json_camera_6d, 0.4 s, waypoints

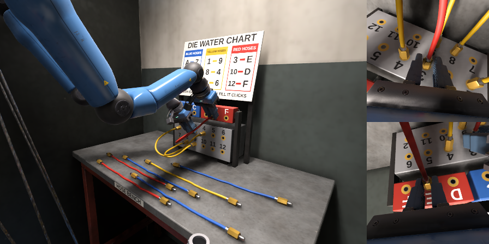R 127 -30 853, 41 66 63, -74 -16 66, 18. L 40 41 948, 52 75 42, -72 12 69, 25. Base. Camera 384, 1 -97 -22
{"right": {"position": [0.127, -0.030, 0.853], "rotation": [-0.533, 0.733, -0.423, -0.738, -0.158, 0.655], "gripper": 0.018}, "left": {"position": [0.040, 0.041, 0.948], "rotation": [-0.465, 0.655, -0.596, -0.717, 0.116, 0.687], "gripper": 0.025}, "base": [0.000, 0.000, 0.000]}

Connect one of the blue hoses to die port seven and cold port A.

{"right": {"position": [0.121, -0.037, 0.846], "rotation": [-0.533, 0.732, -0.424, -0.739, -0.159, 0.654], "gripper": 0.030}, "left": {"position": [0.033, 0.033, 0.943], "rotation": [-0.465, 0.654, -0.597, -0.718, 0.116, 0.686], "gripper": 0.030}, "base": [0.000, 0.000, 0.000]}
